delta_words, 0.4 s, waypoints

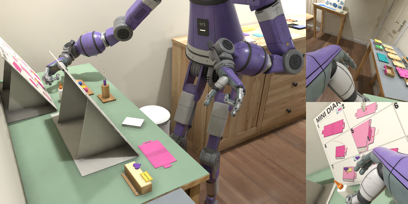R -433 530 1212, 37 42 -83, -91 0 -41, 57, tips 15 11 124, 24 83 126, 6 83 125, -10 40 66. L 201 434 777, -52 63 -57, -75 -2 66, 51, tips 15 -2 124, 15 -92 125, 6 -43 74, -10 -40 66. Base. Camera 1385, 0 47 88, 100 1 0

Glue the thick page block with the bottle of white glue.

R right 5 down 6 near 9 tipaway 0 close 11t500506500i500492500m500492500r500500501 L right 0 open 1t500500500i500500500m500500500r500499499 B500500500
